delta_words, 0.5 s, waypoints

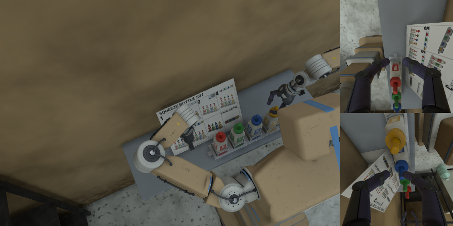R 314 1241 614, -40 92 -5, 15 1 -99, 26, tips 0 -22 146, 0 21 147. L -74 1226 452, 0 100 0, -40 0 92, 26, tips 0 22 146, 0 -21 146. Base. Camera 2286, -11 89 44, 99 13 0

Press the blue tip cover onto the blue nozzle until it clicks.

R right 113 up 11 away 56 tipaway 2 tipright 18 open 1t500500500i500500500 L right 0 close 1t500500500i500500500
